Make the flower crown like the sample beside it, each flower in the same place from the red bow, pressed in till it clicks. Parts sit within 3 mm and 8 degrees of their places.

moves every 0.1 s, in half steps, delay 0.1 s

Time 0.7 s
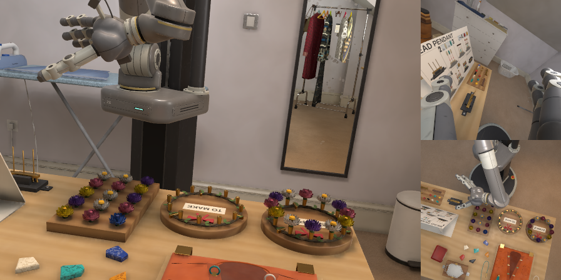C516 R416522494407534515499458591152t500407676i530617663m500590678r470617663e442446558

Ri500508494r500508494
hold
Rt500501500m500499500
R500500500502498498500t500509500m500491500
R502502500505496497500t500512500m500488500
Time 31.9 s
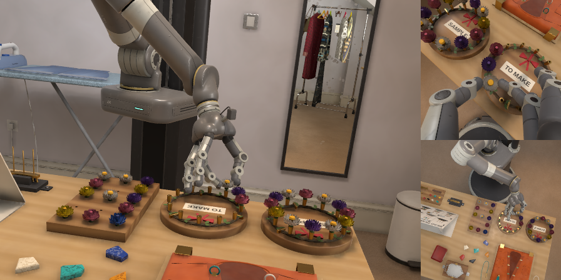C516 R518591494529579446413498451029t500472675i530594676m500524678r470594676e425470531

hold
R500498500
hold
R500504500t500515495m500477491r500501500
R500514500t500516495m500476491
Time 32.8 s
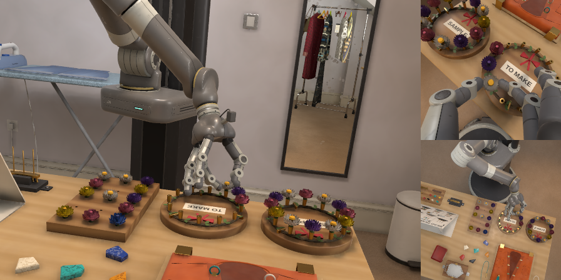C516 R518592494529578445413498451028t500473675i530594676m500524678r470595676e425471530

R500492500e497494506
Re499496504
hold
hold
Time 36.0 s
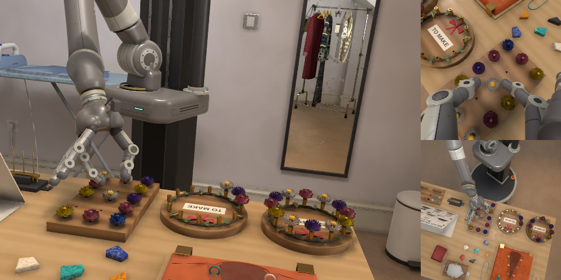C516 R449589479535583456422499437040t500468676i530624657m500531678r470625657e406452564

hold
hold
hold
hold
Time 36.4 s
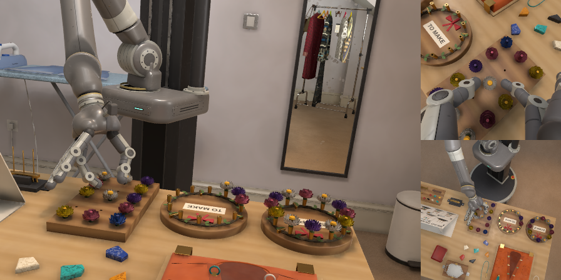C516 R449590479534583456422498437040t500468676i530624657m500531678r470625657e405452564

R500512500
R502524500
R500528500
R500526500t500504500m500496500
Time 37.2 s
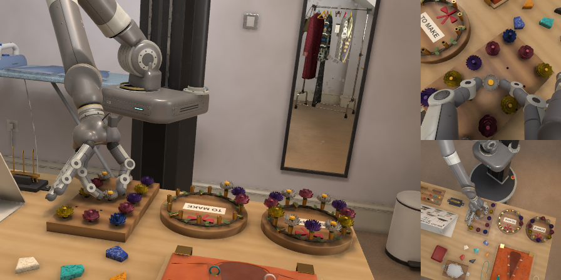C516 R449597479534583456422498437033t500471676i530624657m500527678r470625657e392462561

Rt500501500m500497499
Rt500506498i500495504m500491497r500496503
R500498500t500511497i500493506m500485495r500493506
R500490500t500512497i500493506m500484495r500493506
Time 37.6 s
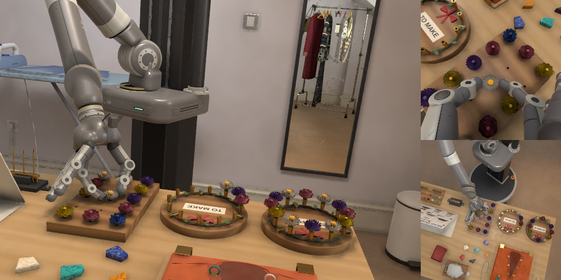C516 R449597479534583456422498437031t500471675i530622659m500525677r470622659e392462561

R500478500i500492506m500484495r500492506
R504458503t500511497i500492506r500492506
R508440503i500492506m500483495r500492506
R521440507i500492505r500492505
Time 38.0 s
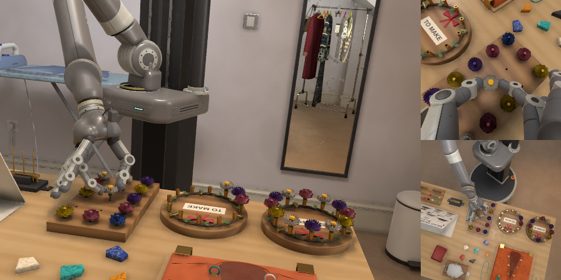C516 R450589479534583456422498437029t500473675i530612667m500525677r470612667e407451565

R539450513i500492505r500492505
R556470522i500492505r500492505
R571488528i500492505r500492504
R577498529
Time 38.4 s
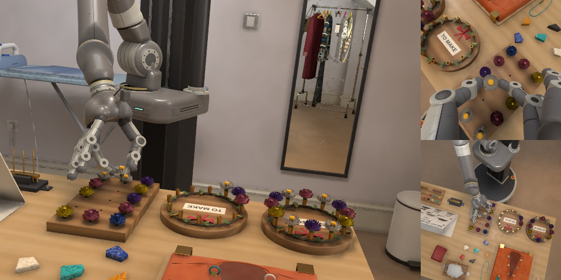C516 R459581483534583456422498437029t500473675i530604672m500525678r470604672e417445570

R578502531
R580500533r500495502e438532481
R581496529e463528475
R585500530
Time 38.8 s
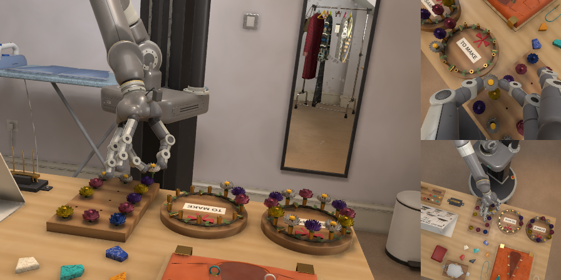C516 R476581489534583456422498437029t500473675i530599675m500525678r470597675e407450566

R580504531500498498500
R567512527
R556522522
R539522513
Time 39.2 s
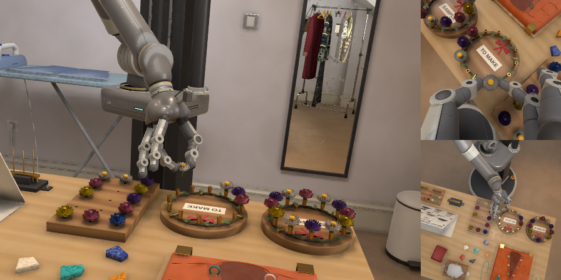C516 R493583495534583456423498437029t500473675i530599675m500525678r470595676e406457555

R519516507500500500500
R507508505
hold
hold
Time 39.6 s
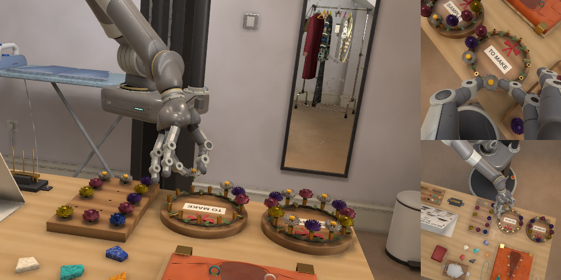C516 R497586497534583456423498437029t500473675i530599675m500525678r470595676e407460551

R498500500
R498504500
R500508500
R500508500
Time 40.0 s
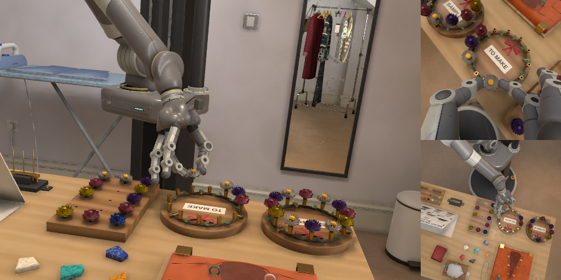C516 R497587497534583456423498437029t500473675i530599675m500525678r470595676e406461550

R500508500
R500510500
R500510500
R500508500
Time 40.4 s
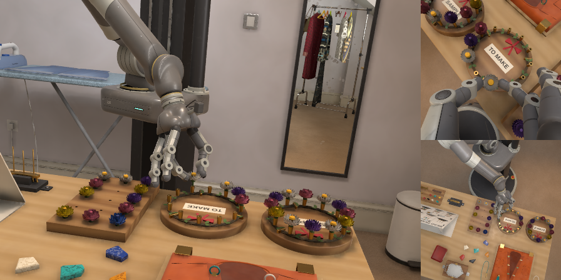C516 R497589497534583456423498437029t500473675i530599675m500525678r470595676e405463548

R500508500
R500508500
R500508500
R498506500
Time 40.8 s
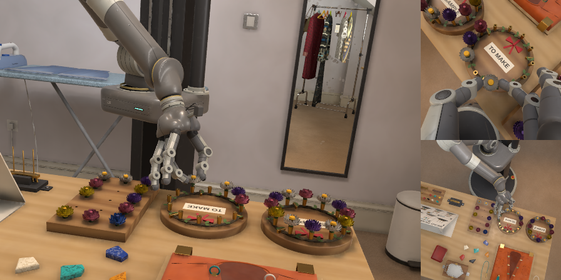C516 R497591497534583456423498437029t500473675i530599675m500525678r470595676e404465546

hold
R500500500
hold
R500500500t500512496m500481493
R500508500t500515495m500477491e491516489
R500518500t500516495m500476491
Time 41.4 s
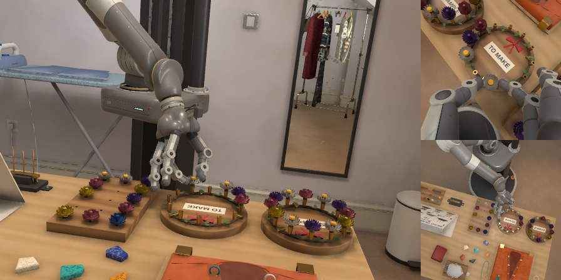C516 R497591497534583456423498437029t500473675i530599675m500525678r470595676e403467545

R500518502
Rm500476491
R500506500
R498494500
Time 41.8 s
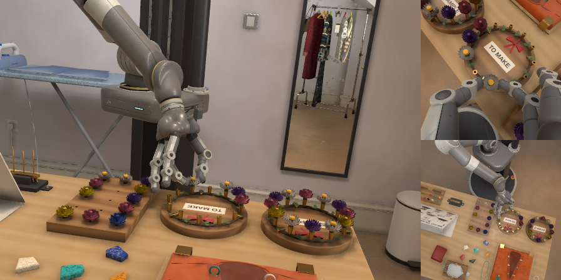C516 R497592497535582455423498437028t500473675i530599675m500525677r470595676e403468544

R500494500
hold
hold
hold
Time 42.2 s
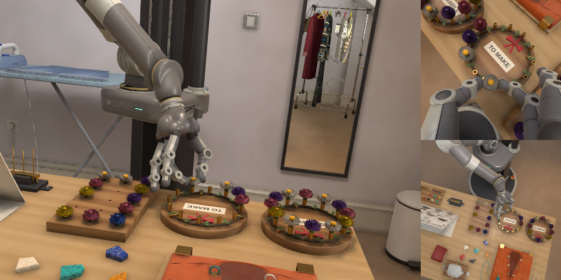C516 R497592497534583456423498437028t500473676i530599675m500525677r470595676e404466545

R500498500t500509497m500486496
R500500500t500501500m500499500
Rt500499500m500501500
Rt500497500m500502500
Rt500496500m500503500
Rt500497500
hold
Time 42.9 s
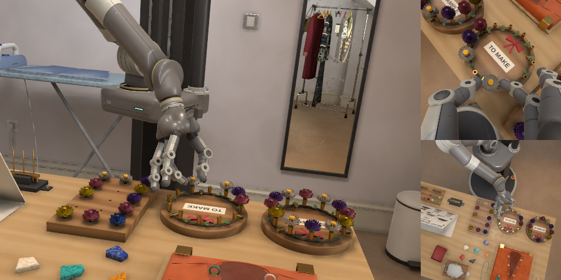C516 R497592497534583456423498437037t500469676i530599675m500529678r470595676e404467545

R498490500t500499500i500511493r500513493
R496478497t500499500i500518488m500501500r500517491
R487460490498498500500i500519487r500517490
R473448478498494498500i500515489m500501500r500516489e505448567
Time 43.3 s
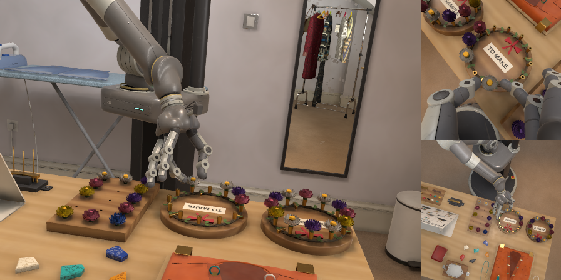C516 R496587496535583455423498436038t500468676i530614666m500530678r470610668e405461551

R451456459497488495500i500510492r500513490e499454568
R437472445495484495500i500506495r500511492e507464553
R428488436495482495500
R423496429495482493500i500502498
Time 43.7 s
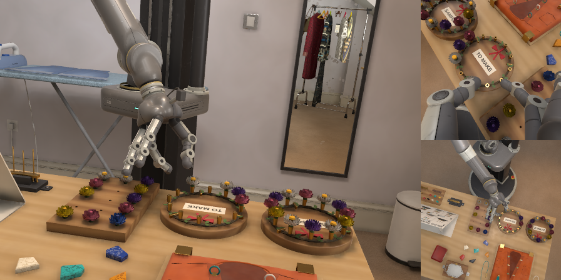C516 R483580485542580457430498428039t500468676i530623658m500530678r470624658e408452562

R419500428495482493500r500501499
R419500428495482493500
R419500430495480493500
R417504430495482493500
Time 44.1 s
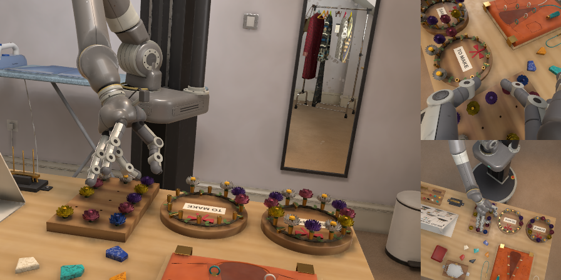C516 R466580469552576461442498419039t500468676i530624657m500530678r470625657e409453558

R419514430495482493500
R424524433497482494500
R434536440497486494500
R448542452497490495500
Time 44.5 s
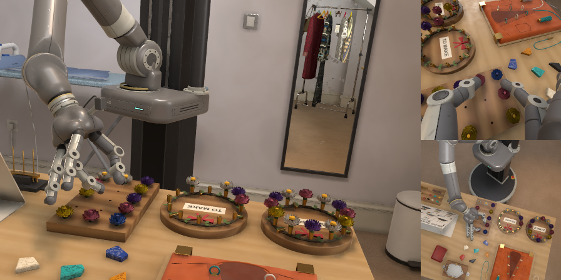C516 R448586454562572467454499411039t500468676i530624657m500530678r470625657e400466548

R466534471496494497500
R484520486498496498500
R495508495
hold
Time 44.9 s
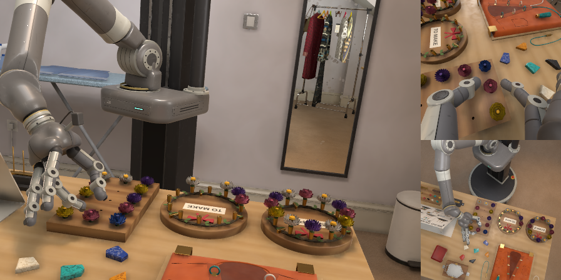C516 R444590451564570469457499410039t500468676i530624657m500530678r470625657e396473544

R500500500
hold
R500502500
R500510500
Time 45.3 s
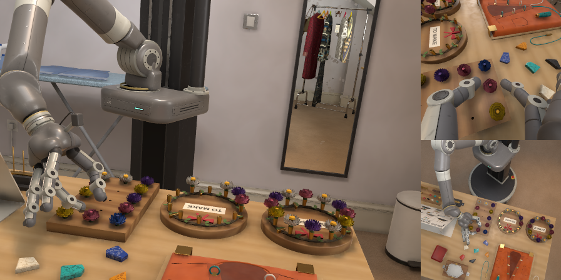C516 R444591451563571468457498410039t500468676i530624657m500530678r470625657e395473544

R502520500
R500528498
R500528498t500504500m500496500
R500520500t500505500m500495500
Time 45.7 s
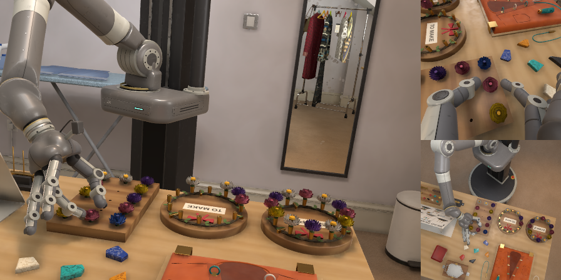C516 R444596450563571468457499410038t500468676i530624657m500530678r470625657e394477542

R500512502t500505500m500495500
Rt500505500m500495500
R500502500t500502499m500496499
Rt500506498i500496504m500490497r500495504
Rt500510496i500493506m500483494r500493506
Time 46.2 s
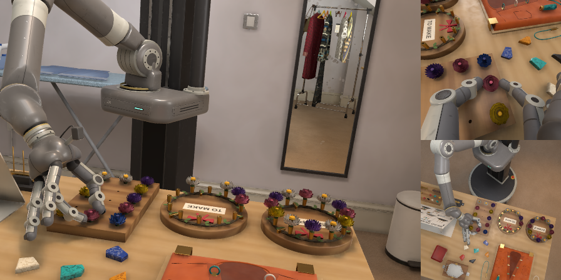C516 R444597451563571468457498410031t500472676i530624657m500526678r470625657e393478541

R500498500t500511497i500493506m500482494r500493506
R500490500t500511497i500492506m500482494r500492506
R500478500i500492506r500492506
R502458502i500492506r500492506
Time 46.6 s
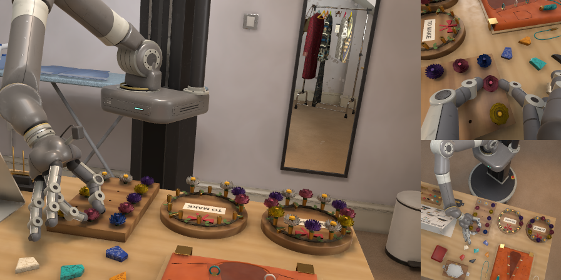C516 R444596450563571468456498410029t500473676i530616664m500525678r470616664e394477542

R505440505i500492505r500492505
R520430515i500492505r500492505
R537432527i500492505r500492505
R555446540i500492505r500492505
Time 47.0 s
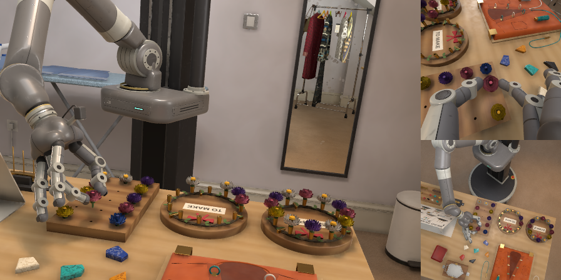C516 R447583453563571468456498410029t500473676i530607670m500525678r470606670e399466549

R568466552i500492504r500493504
R575484557
R577494559
R579498559i500496501r500498501
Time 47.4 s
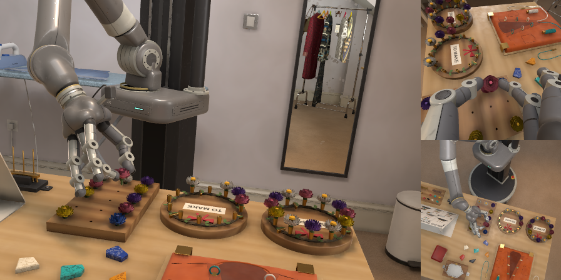C516 R462577464563571468456498410029t500473676i530598675m500525678r470599675e405457556

R579500559
R579500559
R579500559
R579500559
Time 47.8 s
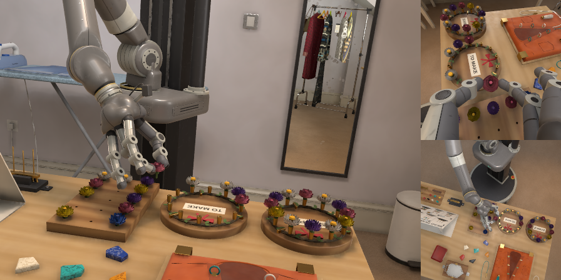C516 R480576477563571468456498410029t500473676i530594676m500525678r470598675e407454559

R577502557
R564508549
R551514539e458536480
R544516534
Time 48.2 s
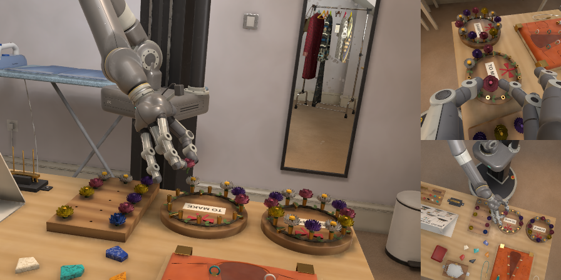C516 R495578488563571468456498410029t500473676i530594676m500525678r470598676e401458557

R542520532
R536526529e427596458
R533530525e453584457
R528526520e475562464
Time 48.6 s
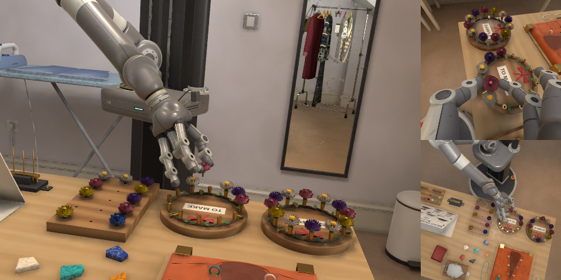C516 R505584496563571468456498410029t500473676i530594676m500525678r470598676e387477548

R518518513e487540476
R507510507e496520487
R502504502e501506496
Re500500500
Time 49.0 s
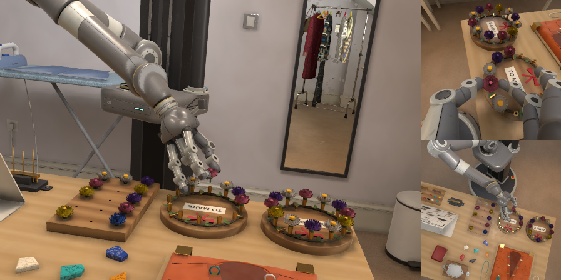C516 R507586497563571468456498410029t500473676i530594676m500525678r470598676e385483545

hold
R500500500
R500504502
R500508502
R500508500
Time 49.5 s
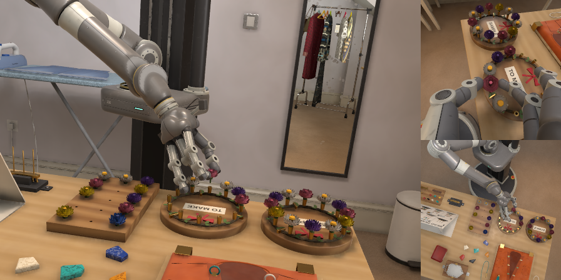C516 R507587498563571468457498410029t500473676i530594676m500525678r470598676e385484544

R500508500
R500510500
R500510500
R500508500
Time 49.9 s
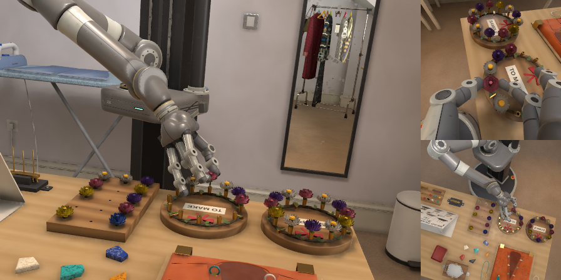C516 R507589497563571468456498410029t500473676i530594676m500525678r470598676e384487543

R500508502
R500508502
R500508500
R500506500
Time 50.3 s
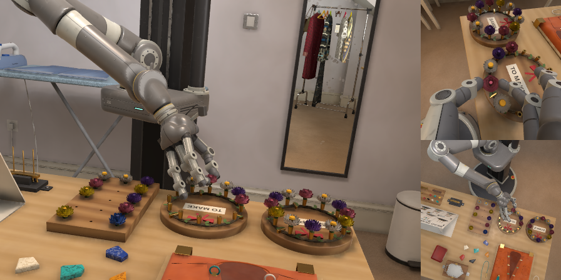C516 R507591498563571468457498410029t500473676i530594676m500525678r470598676e383490542

hold
R500500500
hold
Rt500512496m500482494r500499500
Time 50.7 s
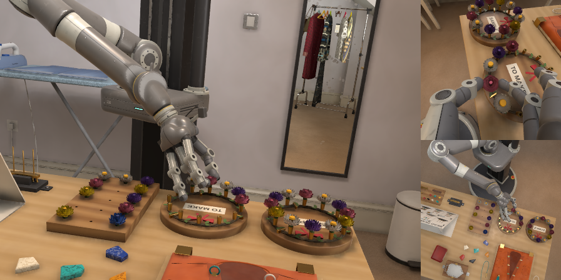C516 R507591498563571468456498410029t500473676i530594676m500525678r470598676e383490542

R500506500t500516495i500501500m500477491
R500516500m500476491
R500518500m500475491r500498500
R500518500
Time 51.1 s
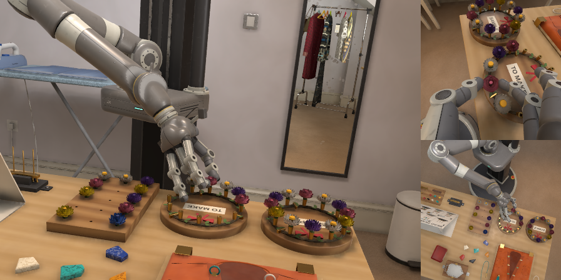C516 R508592498564570468457498410028t500473675i530595676m500525677r470596676e382492541

R500510500
R500496500
R500494500
hold
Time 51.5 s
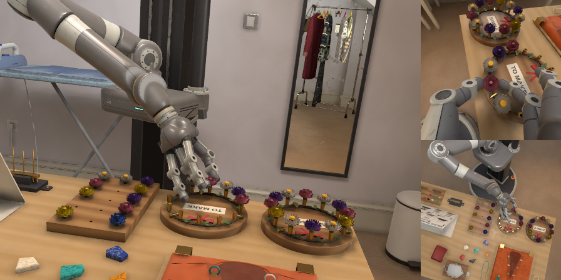C516 R507592498563571468456498410028t500473676i530595676m500525678r470594676e383491542

hold
R500498502t500515495m500478492
R500500502t500507498m500490497
Rt500499500m500500501
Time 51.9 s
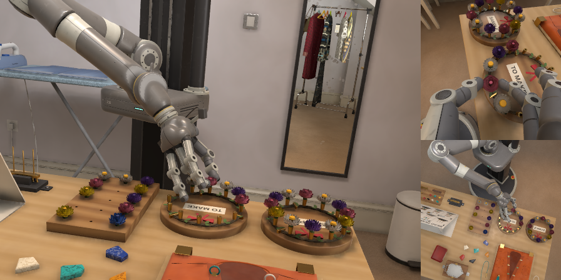C516 R507592498563571468457498410030t500472676i530595676m500526678r470594676e383491542

R500500500t500498500m500502500
Rt500497500m500502500
Rt500496500m500503499
Ri500502499r500502499
Rt500498500i500504498m500502500r500504498
R498492500i500515492m500502500r500516491
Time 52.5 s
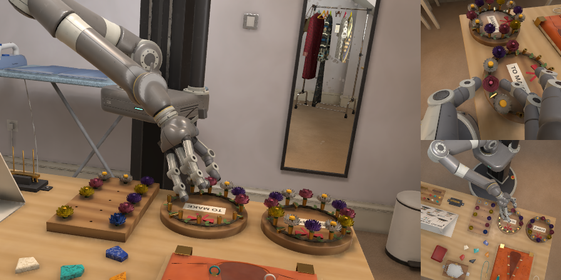C516 R508592498563571468457498410038t500468676i530597675m500529678r470596675e383491542

R496480501i500520488r500520489
R483466504500502500500i500519488r500517490
R467456506500504500500t500499500i500515489r500515490
R442466508500506502500i500510492r500510492
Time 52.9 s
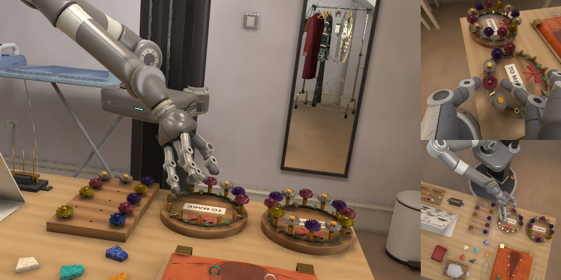C516 R502584498562571467454498411039t500468676i530619661m500530678r470618662e384480549

R420482511502506502500i500507495r500508494
R405492515502508500500r500504496
R399498516502508502500
R395500512502508502500
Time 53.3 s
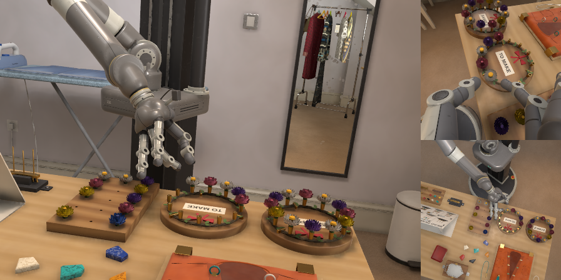C516 R484583501559572464450498414040t500467676i530625657m500530678r470622659e382467568

R394502506502510502500r500505496
R392502505502510502500r500505496e525452568
R391502511502510502500e532454561
R397504518502510502500
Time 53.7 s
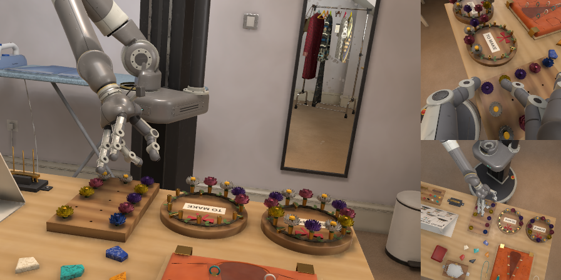C516 R457583504555573460443498418040t500467676i530624657m500530678r470624658e386457584

R400512523502508502500
R414524520502508502500
R431534515502506502500
R456530508
